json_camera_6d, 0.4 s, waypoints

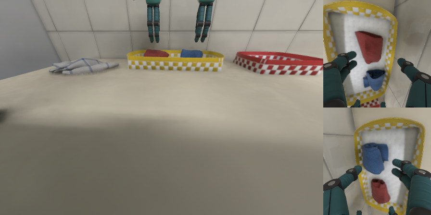R 149 -298 435, 4 63 78, -9 78 -62, 67, tips 0 -43 145, 12 42 147, -12 41 147. L -23 -318 459, 4 61 79, 10 -79 60, 93, tips 0 55 146, 12 -54 147, -12 -55 147. Base. Head 6 34. Camera 899, 0 -83 -56
{"right": {"position": [0.149, -0.298, 0.435], "rotation": [0.995, 0.045, -0.088, -0.091, 0.777, -0.623], "gripper": 0.067, "thumb": [0.000, -0.043, 0.145], "index": [0.012, 0.042, 0.147], "middle": [-0.012, 0.041, 0.147]}, "left": {"position": [-0.023, -0.318, 0.459], "rotation": [-0.995, -0.053, 0.087, 0.095, -0.793, 0.602], "gripper": 0.093, "thumb": [0.000, 0.055, 0.146], "index": [0.012, -0.054, 0.147], "middle": [-0.012, -0.055, 0.147]}, "base": [0.000, 0.000, 0.000], "head": [0.106, 0.595]}

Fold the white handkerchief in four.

{"right": {"position": [0.149, -0.298, 0.435], "rotation": [0.995, 0.045, -0.088, -0.091, 0.777, -0.623], "gripper": 0.068, "thumb": [0.000, -0.043, 0.145], "index": [0.012, 0.042, 0.147], "middle": [-0.012, 0.042, 0.147]}, "left": {"position": [-0.167, -0.310, 0.413], "rotation": [-0.998, -0.027, 0.049, 0.053, -0.750, 0.659], "gripper": 0.093, "thumb": [0.000, 0.056, 0.146], "index": [0.012, -0.054, 0.147], "middle": [-0.012, -0.054, 0.147]}, "base": [0.000, 0.000, 0.000], "head": [0.106, 0.594]}
